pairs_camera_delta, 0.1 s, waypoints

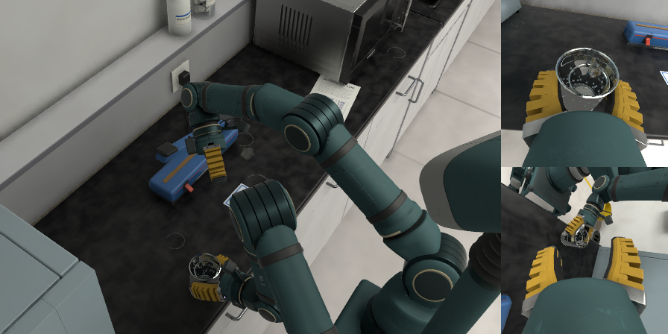R -74 26 1241, 23 97 -6, 7 -8 -99, 66. L -101 255 1262, -80 -17 58, 56 -57 60, 62. Camera 1197, 5 -66 -75

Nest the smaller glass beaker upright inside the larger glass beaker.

R: position x=+0 y=+0 z=+1 rotation rx=+0.0 ry=-0.2 rz=+0.0 grip=-1 | L: position x=+0 y=+6 z=+7 rotation rx=+1.6 ry=+0.6 rz=-1.2 grip=-13
